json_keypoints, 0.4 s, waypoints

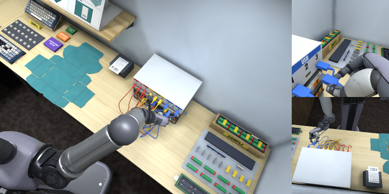R 485 -438 193, 66 -19 -73, -26 -96 1, 5, tips 14 27 104, 13 51 105, 5 38 53, -8 36 47. Base. Camera 81 -424 1130, 44 12 -89, 36 -93 5
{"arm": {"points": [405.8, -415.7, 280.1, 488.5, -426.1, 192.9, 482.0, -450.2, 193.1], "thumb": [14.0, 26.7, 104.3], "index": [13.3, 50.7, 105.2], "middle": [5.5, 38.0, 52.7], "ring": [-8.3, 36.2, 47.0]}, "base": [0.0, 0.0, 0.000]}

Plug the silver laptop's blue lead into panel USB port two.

{"arm": {"points": [408.8, -416.7, 279.6, 491.4, -429.3, 192.9, 486.2, -448.6, 193.1], "thumb": [15.1, 35.8, 101.9], "index": [14.7, 41.6, 102.2], "middle": [5.4, 38.0, 52.7], "ring": [-8.3, 36.3, 46.9]}}
